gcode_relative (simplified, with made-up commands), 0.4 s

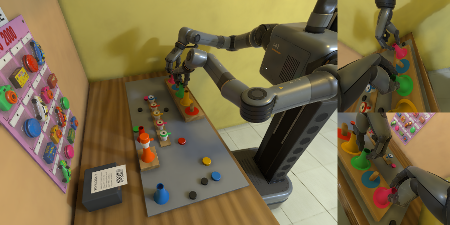R 528 -366 105, 4 -4 -100, 87 50 1, 17, tips 17 30 123, 25 62 124, 6 64 124, -14 43 56. L 509 -212 102, 0 -1 -100, -50 87 -1, 18, tips 16 -29 123, 25 -63 125, 6 -64 124, -14 -43 56. Base. Camera 702 616 626, -10 -75 -65, -99 16 -3

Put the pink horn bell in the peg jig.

T1 G91 G1 X-0.1 Y0.1 Z1.6 A0.0 B0.0 C0.0 S24.8
T1 M100 (thumb) -0.3 -8.4 1.2
T1 M100 (index) 0.7 6.8 0.7
T1 M100 (middle) 0.0 6.9 0.7
T1 M100 (ring) -0.1 -0.5 1.0
T2 G91 G1 X0.1 Y-0.1 Z1.7 A0.0 B0.0 C0.0 S25.0
T2 M100 (thumb) -0.6 7.8 0.7
T2 M100 (index) 0.7 -6.8 0.6
T2 M100 (middle) 0.0 -6.6 0.7
T2 M100 (ring) -0.1 0.5 1.0
